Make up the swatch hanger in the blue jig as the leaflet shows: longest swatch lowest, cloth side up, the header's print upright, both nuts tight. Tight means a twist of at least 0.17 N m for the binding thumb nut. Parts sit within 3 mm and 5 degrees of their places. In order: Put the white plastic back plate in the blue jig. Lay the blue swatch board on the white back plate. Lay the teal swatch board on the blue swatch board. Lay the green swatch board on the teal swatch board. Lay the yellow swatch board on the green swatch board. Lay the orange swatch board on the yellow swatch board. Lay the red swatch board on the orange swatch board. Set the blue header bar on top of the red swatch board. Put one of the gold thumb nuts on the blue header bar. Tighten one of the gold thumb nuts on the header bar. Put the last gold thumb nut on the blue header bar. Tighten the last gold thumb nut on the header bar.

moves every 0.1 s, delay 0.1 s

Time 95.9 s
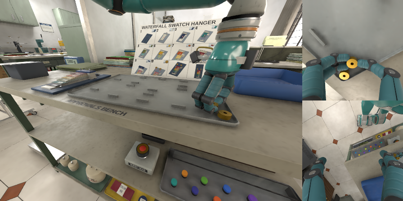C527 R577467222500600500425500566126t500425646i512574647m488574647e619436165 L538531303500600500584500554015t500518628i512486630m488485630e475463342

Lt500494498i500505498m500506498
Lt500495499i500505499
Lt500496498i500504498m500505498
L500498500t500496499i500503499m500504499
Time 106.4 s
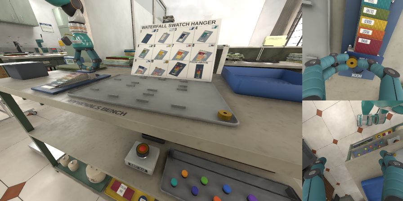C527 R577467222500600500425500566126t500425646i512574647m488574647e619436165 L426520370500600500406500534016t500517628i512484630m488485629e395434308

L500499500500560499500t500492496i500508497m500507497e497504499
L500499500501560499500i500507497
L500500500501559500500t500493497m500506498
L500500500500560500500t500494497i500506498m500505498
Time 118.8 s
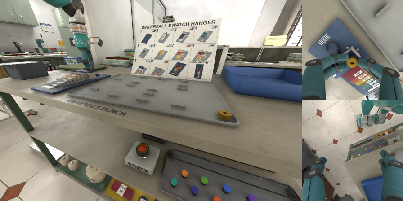C527 R577467222500600500425500566126t500425646i512574647m488574647e619436165 L426521370499600500532500405016t500517629i512485630m488484630e393437308

L499500500500536500500
hold
L500500501500502500500
hold
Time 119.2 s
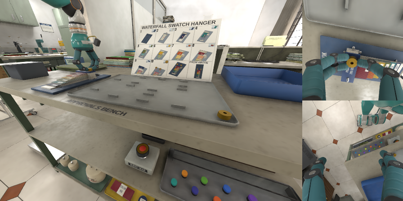C527 R577467222500600500425500566126t500425646i512574647m488574647e619436165 L426521370500600500479500402016t500517629i512484631m488484630e393438307

L500500500500496500500t500496498i500503499m500503499
L500499500500475500500t500499500i500501500m500501500e499501499
L500498500500452500500t500501500i500499500m500499500
L500498500500442500500t500502500i500498500m500498500
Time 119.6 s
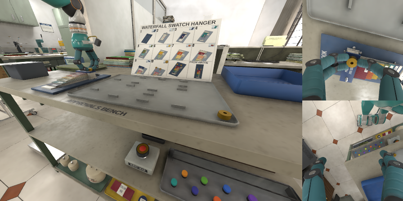C527 R577467222500600500425500566126t500425646i512574647m488574647e619436165 L426520370500600500494500400017t500518630i512484631m488484631e393438307

L500498500500441500500t500503499i500496499m500497499e500499500
L501498501500440500500
L500499501500439500500i500498500
L500501500499440500500m500499500e501499501
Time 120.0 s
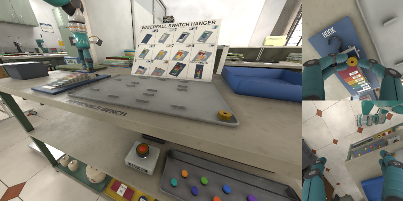C527 R577467222500600500425500566126t500425646i512574647m488574647e619436165 L426520370500600500565500424022t500520630i512482631m488482630e393437307

L501500500499439500500
L501500501500440500500
L500500500500440501500e501499500
L500500500500440500500
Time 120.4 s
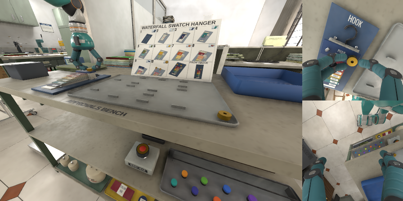C527 R577468222500600500425500566126t500425646i512574647m488574647e619436165 L426520370500600500600500503024t500521629i512480631m488481630e393436308

L500500500500440500500
L499500500499440500500e501499501
L499500500499439500500
L500500501500441500500
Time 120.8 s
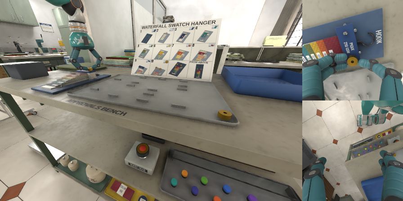C527 R577467222500600500425500566126t500425646i512574647m488574647e619436165 L426520370500600500550500587024t500521629i512480631m488481630e394435308

L500500500500441501500e501499501
L500500500500440500500
L500500500500439500500
L499501499499439500500
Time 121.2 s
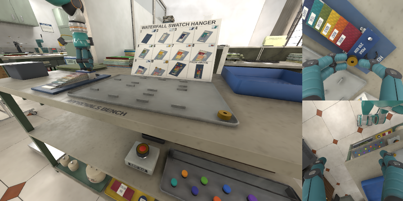C527 R577467222500600500425500566126t500425646i512574647m488574647e619436165 L426520371500600500464500593024t500521629i512480631m488481630e394434308

L500501499499441500500e500500500
L500501500500441500500
L500501500500441500500t500495501i500504500m500504501
L500501499499439500500i500505500
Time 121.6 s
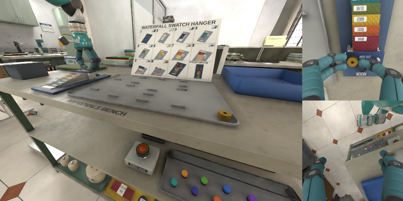C527 R577467222500600500425500566126t500425646i512574647m488574647e619436165 L426520370500600500405500531024t500521629i512480631m488481630e395434308

L500501500500448500500t500495500i500505500m500505500e500500500
L500501500500490500500t500498498i500502499m500501499
L500500500500534500500t500494495i500504496m500505496
L500501500500556500500t500490493i500507495m500507495
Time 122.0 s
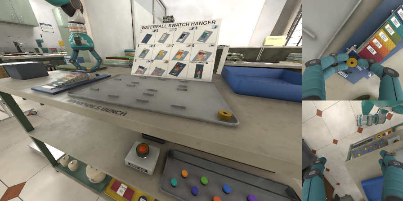C527 R577467222500600500425500566126t500425646i512574647m488574647e619436165 L425520370500600500406500466017t500518630i512484631m488484631e395433308

L500500501500560500500t500491495m500506496
L500499501501561500500t500491496i500508497m500508497e498504500
L501499500501560500500
L501499500500560500500
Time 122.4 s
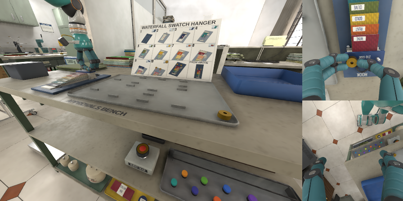C527 R577467222500600500425500566126t500425646i512574647m488574647e619436165 L425521370500600500416500555017t500517628i512483630m488483630e395434308

L500500500500560500500e499503500
L500500500501559500500t500492496m500507496
L500500500501560500500t500493497i500507497m500507497
L500500500500561500500m500506497e498503500
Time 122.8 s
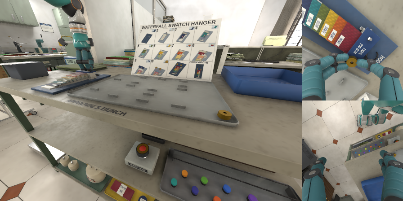C527 R577467222500600500425500566126t500425646i512574647m488574647e619436165 L426520370500600500490500599016t500517629i512484630m488484631e394435308

L500500500500560500500t500494497i500506497
L500500500501559500500
L500500500501561500500
L500500500500560499500e497505498
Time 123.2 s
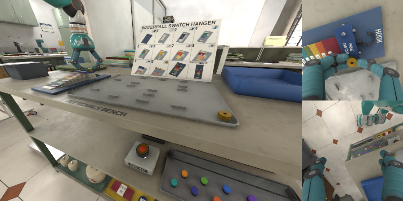C527 R577468222500600500425500566126t500425646i512574647m488574647e619436165 L426521370500600499563501577017t500517629i512484630m488484631e394436308

L500500500500560499500m500505497
L500500500501559499500
L500500500501561500500
L500500500500560500500
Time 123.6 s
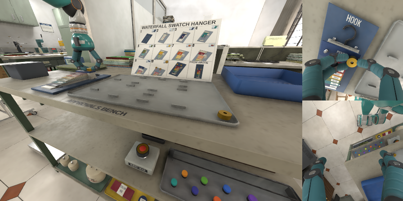C527 R577467222500600500425500566126t500425646i512574647m488574647e619436165 L426521370500600500599500488017t500517629i512484630m488484630e393437308

L500500500500560500500e498504499
L499499500500560499500
L499499500500561499500
L500500500500560500500
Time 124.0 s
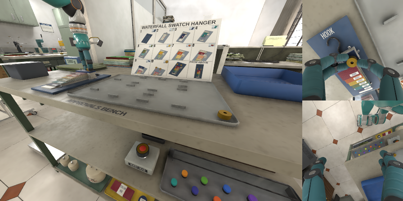C527 R577467222500600500425500566126t500425646i512574647m488574647e619436165 L426520370500600500553500415017t500517629i512484630m488484630e393437308

L500500500500556500500e498503499
L500500500500536500500
L500499500500513500500
hold
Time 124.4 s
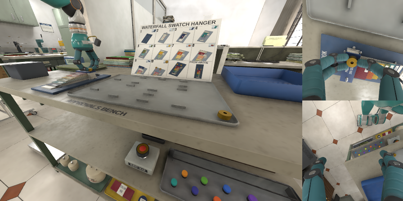C527 R577467222500600500425500566126t500425646i512574647m488574647e619436165 L426521370500600500484500401017t500517629i512484630m488484630e392438307

hold
L500499500500477500500t500495498i500504498m500504498
L500498500500454500500t500498499i500501499m500501499
L501497501499444500500t500501500i500499500m500499500e501499501
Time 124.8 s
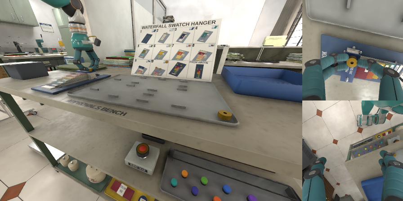C527 R577467222500600500425500566126t500425646i512574647m488574647e619436165 L426521370500600500491500400017t500517629i512484630m488483630e392438307

L501498501499444500500t500502500i500498500m500498500
L501499501500445500500t500503500i500497500m500497500
L500500500500445500500m500498500e500500500
L500500500500445500500
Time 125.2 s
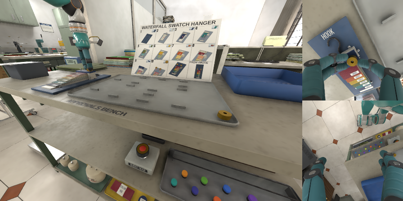C527 R577467222500600500425500566126t500425646i512574647m488574647e619436165 L426520370500600500568500426021t500520630i512482630m488482631e393437308

L500500500500445500500
L500500500499444500500
L500500500499444500500e501499501
L500500500500444501500
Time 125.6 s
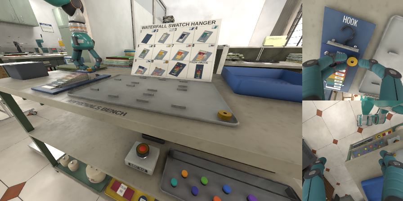C527 R577467222500600500425500566126t500425646i512574647m488574647e619436165 L426520370500600500600500499023t500521629i512480630m488480631e393436308

L500500500500444501500
L500500500500445500500e501499500
L500500501500445500500
L499500500499445500500
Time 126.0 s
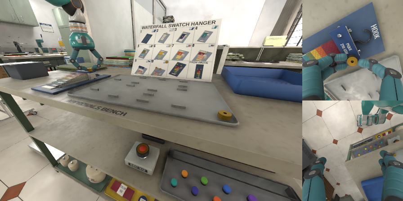C527 R577467222500600500425500566126t500425646i512574647m488574647e619436165 L426520370500600500568500573023t500521629i512480630m488480631e394435308

L499500500499444500500e500499500
L500500500500444500500
L500500500500444500500
L500501500500444500500
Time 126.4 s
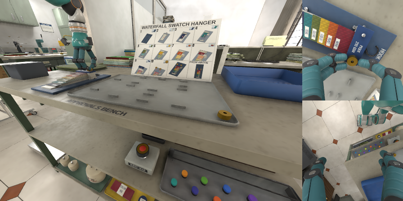C527 R577467222500600500425500566126t500425646i512574647m488574647e619436165 L426520371500600500492500600023t500521629i512480630m488480631e394435308

L500501500500445500500e500500500
L500501499499445500500
L499501499499444500500t500495500i500504500m500504500
L499501500500445501500i500505500m500505500
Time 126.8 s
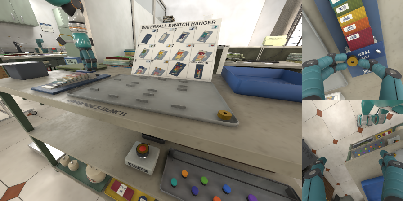C527 R577467222500600500425500566126t500425646i512574647m488574647e619436165 L426520370500600500421500561023t500521629i512480630m488480631e395434308

L500501500500451500500t500499500e500500500
L501501500500489500500t500497498i500501499m500502499
L500501500500529500500t500493495i500504497m500504497
L500501500500548500500t500489494i500506496m500506496
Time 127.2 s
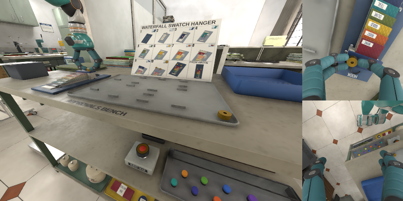C527 R577467222500600500425500566126t500425646i512574647m488574647e619436165 L425520370500600500400500506018t500519630i512484631m488484631e395433308

L500500500500551500500
L500500500500551500500i500507497m500508497e498504500
L500500501500552500500
L500500501501552500500t500491496
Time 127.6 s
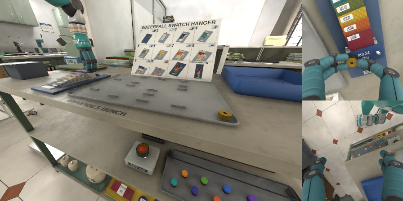C527 R577467222500600500425500566126t500425646i512574647m488574647e619436165 L425521370500600500433500574017t500517629i512483630m488483630e395434308

L500500500501552500500m500508496
L500500500500552500500t500492496i500507497m500507496e498503499
L500500500500552500500m500507497
L501500500501552500500i500506497
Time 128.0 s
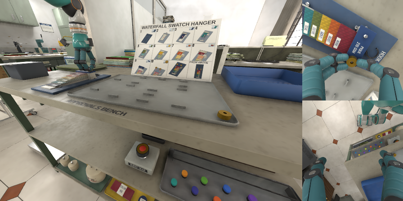C527 R577467222500600500425500566126t500425646i512574647m488574647e619436165 L426520371500600500495500600016t500517629i512483630m488483630e394435308

L500500500501552500500
L500500500500552499500t500493497m500506497e498503499
L500500500500549499500
L500500500501531500500
